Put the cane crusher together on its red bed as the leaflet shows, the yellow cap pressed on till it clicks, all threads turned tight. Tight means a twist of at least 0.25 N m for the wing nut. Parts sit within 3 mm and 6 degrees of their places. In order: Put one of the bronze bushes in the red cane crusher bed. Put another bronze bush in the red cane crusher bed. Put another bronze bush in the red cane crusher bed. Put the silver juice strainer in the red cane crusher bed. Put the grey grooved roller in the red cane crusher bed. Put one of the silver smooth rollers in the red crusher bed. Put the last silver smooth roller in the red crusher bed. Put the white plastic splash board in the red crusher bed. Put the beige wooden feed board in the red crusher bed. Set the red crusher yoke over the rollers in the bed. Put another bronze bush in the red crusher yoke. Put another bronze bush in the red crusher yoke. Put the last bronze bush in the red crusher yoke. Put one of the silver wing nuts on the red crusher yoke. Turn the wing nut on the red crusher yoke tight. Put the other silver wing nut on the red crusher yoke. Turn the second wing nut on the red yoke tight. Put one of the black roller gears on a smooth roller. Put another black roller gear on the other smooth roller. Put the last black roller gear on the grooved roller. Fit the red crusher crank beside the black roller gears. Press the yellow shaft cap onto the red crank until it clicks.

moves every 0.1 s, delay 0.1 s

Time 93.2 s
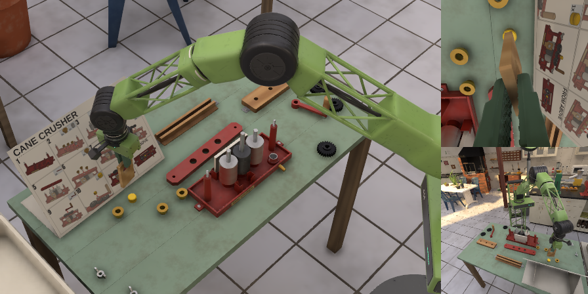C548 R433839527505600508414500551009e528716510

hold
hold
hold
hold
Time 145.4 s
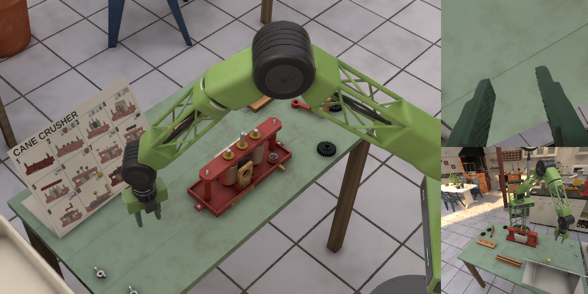C548 R448854486500600500586499551043e529711486

R463518465500486500500
R463518465499486501500
R464517466499486501500
R466516467500487501500
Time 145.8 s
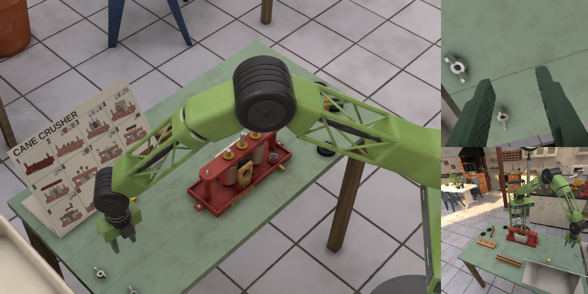C548 R434860473501600500575499566043e522723479

R472515474500489501500
R480512482500492501500
R490506492
R497501497
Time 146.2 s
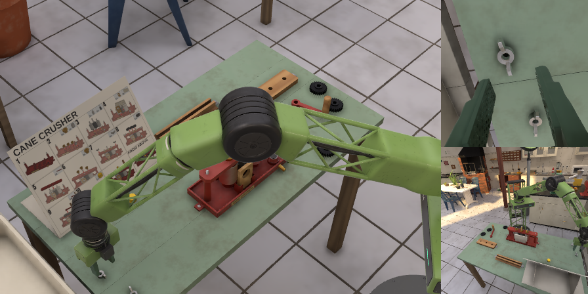C548 R422867461501600500563499578043e516736471

hold
hold
R496509504
R493516507
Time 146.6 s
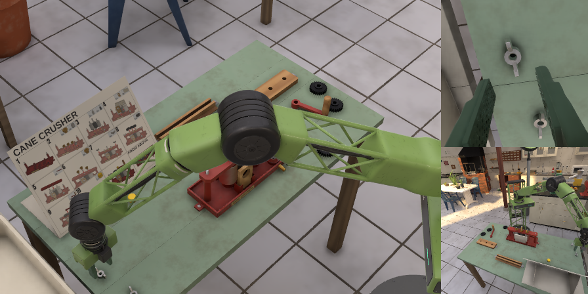C548 R422867460500600500562500578043e515737471

R495522505
R498521502
R500518500
R500515501
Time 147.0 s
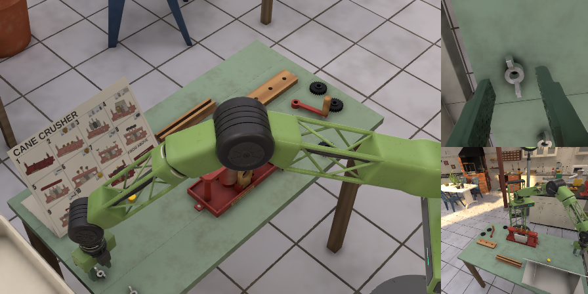C548 R420875462500600500562500578043e512744472

R500507500
hold
hold
R500499500500500500466
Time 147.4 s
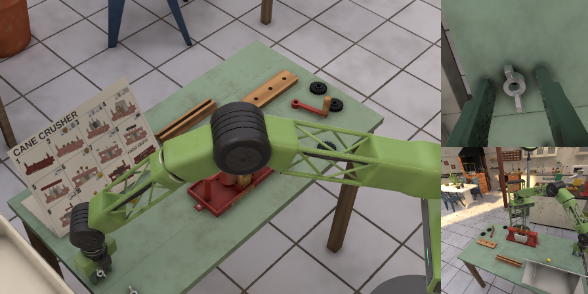C548 R420879462500600500562500578043e511746472

hold
R500500500
hold
hold
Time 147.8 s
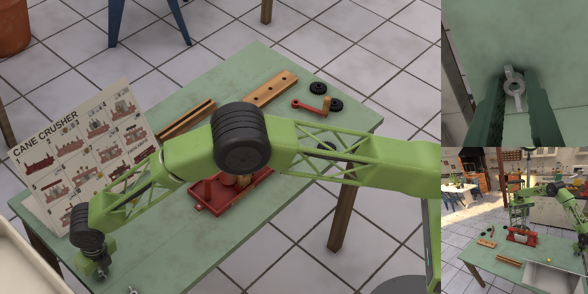C548 R420879462500600500562500578019e512746472

hold
hold
hold
R501492501
R504483504
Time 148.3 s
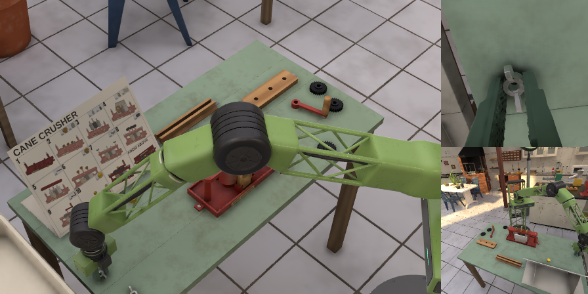C548 R420879462500600500562500578018e512746472

R513475512
R523473520499501500500
R531474527499502499500
R535476531
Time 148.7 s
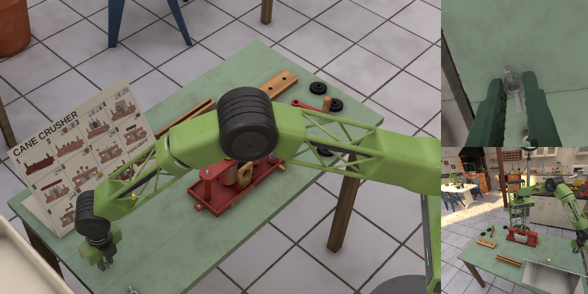C548 R425870467499600500563501578018e516735475

R537480533501501499500
R538481533501502500500
R538482533
R538482534500501499500
